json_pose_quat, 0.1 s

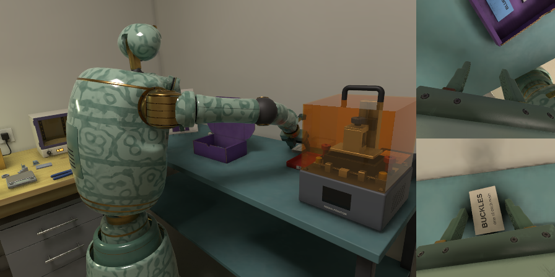R 789 -210 16, 62 13 -77, 22 -98 1, 71. L 391 171 134, 12 -8 -99, -63 -78 -1, 56. Base. Camera -210 -938 435, 53 80 -28, 82 -57 -7
{"right": {"position": [0.789, -0.210, 0.016], "rotation": [0.032, -0.936, -0.105, -0.335], "gripper": 0.071}, "left": {"position": [0.391, 0.171, 0.134], "rotation": [0.018, 0.940, -0.334, 0.070], "gripper": 0.056}, "base": [0.000, 0.000, 0.000]}

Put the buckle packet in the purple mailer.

{"right": {"position": [0.789, -0.210, 0.015], "rotation": [0.028, -0.936, -0.106, -0.335], "gripper": 0.046}}
